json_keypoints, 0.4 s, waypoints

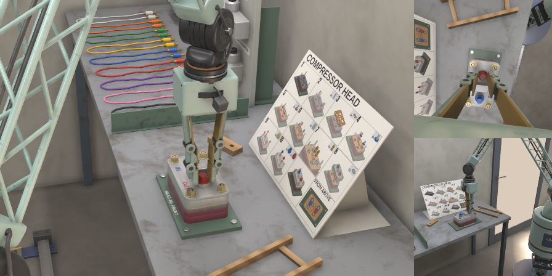R 74 -669 117, 0 0 -100, 65 76 0, 28. Base. Camera -591 392 930, 45 -74 -50, -84 -54 3
{"arm": {"points": [73.9, -669.0, 236.7, 58.1, -687.0, 116.7, 89.2, -650.5, 116.7]}, "base": [0.0, 0.0, 0.000]}

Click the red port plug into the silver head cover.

{"arm": {"points": [76.9, -671.2, 276.2, 48.2, -704.7, 156.2, 105.3, -637.7, 156.2]}, "base": [-0.1, 0.0, 0.000]}
